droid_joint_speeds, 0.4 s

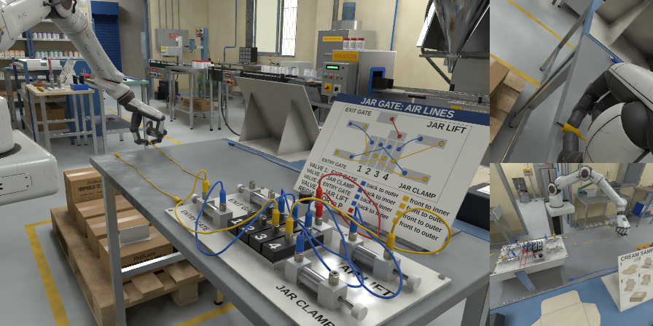R joints -46 63 66 -63 52 78, 663 471 14, -2 -5 -100, 98 -22 -1, 0, tips 24 52 154, 27 79 156, 9 64 89, -14 61 79, -31 60 72. Torso joints 582. Base. Camera -2 -849 390, 63 72 -29, 76 -65 2

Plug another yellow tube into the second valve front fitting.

[0.00, 0.03, -0.02, -0.01, -0.01, 0.01, 1.00, 0.000, 0.000, 0.000, 0.000, 0.000, 0.000, 0.000, 0.000, 0.000, 0.000, 0.000, 0.000, 0.000, 0.000, 0.000, 0.000, 0.000, 0.000, 0.000]
